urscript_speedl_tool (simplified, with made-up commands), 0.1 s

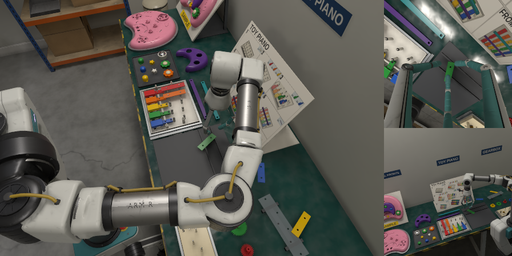R 39 745 531, -9 100 4, 45 8 -89, 41, tips 0 -27 200, 23 14 199, -23 13 200. Base. Camera 812, -4 82 58, 100 5 0

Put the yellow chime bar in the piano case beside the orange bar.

speedl(in_tool([0.032, 0.266, -0.013, 0.02, -0.10, -0.21]), a=5)
rq_move(196)
set_thumb([0.000, 0.000, 0.000])
set_index([0.000, 0.000, 0.000])
set_middle([0.000, 0.000, 0.000])
set_base([0.000, 0.000, 0.00])
